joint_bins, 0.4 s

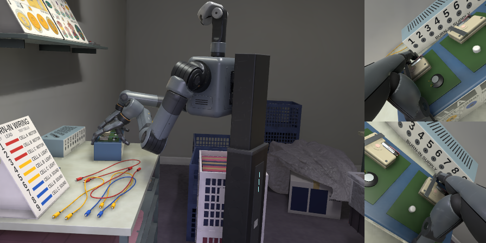R joints 50 16 -30 58 41 -70 -8, 707 -98 889, -15 -12 -98, 79 59 -19, 96, tips 15 -30 110, 32 133 104, 6 128 111, -20 129 106. L joints 17 16 -40 103 -14 -95 75, 548 115 886, 2 0 -100, -84 -54 -2, 96, tips 16 36 107, 32 -133 104, 6 -129 110, -20 -129 105. Torso joints 707. Base. Camera -659 1529 1307, 49 -86 -16, -86 -50 4

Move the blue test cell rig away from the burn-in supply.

113 134 131 152 121 121 139 255 130 127 128 127 123 131 128 128 128 128 126 130 128 131 128 129 130 133 123 255 127 132 126 129 125 126 128 126 127 129 128 128 128 128 128 128
